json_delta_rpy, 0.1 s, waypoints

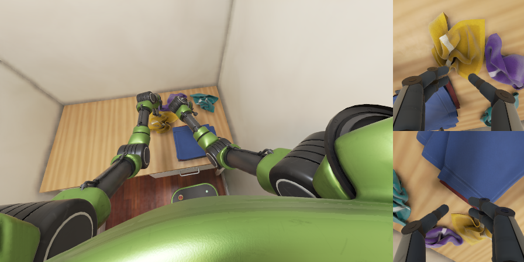R 603 -62 983, 1 0 -100, -71 70 0, 36, tips 0 -27 145, 12 26 146, -12 26 146. L 694 120 984, 1 0 -100, 92 -39 1, 36, tips 0 27 146, 12 -26 146, -12 -26 147. Base. Head -12 64. Camera 87 -17 1822, 43 -9 -90, -21 -98 0

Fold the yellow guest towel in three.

{"right": {"position": {"x": 3.1, "y": 1.0, "z": -1.5}, "rotation": {"roll": -0.1, "pitch": 0.3, "yaw": -0.6}, "grip": 0.28, "thumb": {"thumb_x": 0.0, "thumb_y": -0.1, "thumb_z": 0.0}, "index": {"index_x": 0.0, "index_y": 0.1, "index_z": -0.1}, "middle": {"middle_x": 0.0, "middle_y": 0.1, "middle_z": -0.1}}, "left": {"position": {"x": 2.9, "y": 1.1, "z": -2.0}, "rotation": {"roll": -0.1, "pitch": 0.2, "yaw": -0.4}, "thumb": {"thumb_x": 0.0, "thumb_y": 0.1, "thumb_z": 0.0}, "index": {"index_x": 0.0, "index_y": -0.1, "index_z": -0.1}, "middle": {"middle_x": 0.0, "middle_y": -0.1, "middle_z": -0.1}}, "base": {"forward": 30.6, "left": 10.1, "turn_left": 1.3}, "head": {"pan": 0.5, "tilt": 0.0}}
